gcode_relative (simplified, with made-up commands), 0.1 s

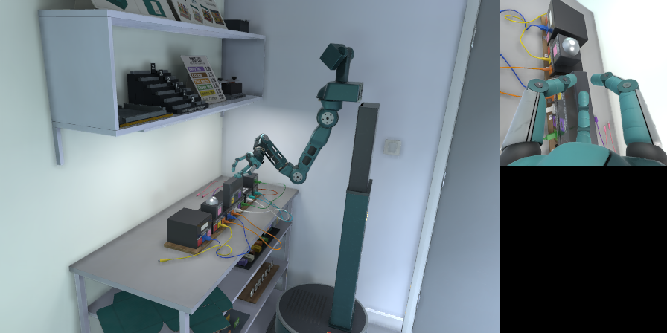R 463 247 1096, 52 68 -52, 85 -50 20, 27, tips 0 -22 153, 19 11 152, -19 11 152. Base. Camera -207 1836 1671, 34 -89 -30, -93 -36 4

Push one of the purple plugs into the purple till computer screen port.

G91 G1 X21.3 Y-9.0 Z-1.4 A-1.2 B1.9 C-2.9 S27.4
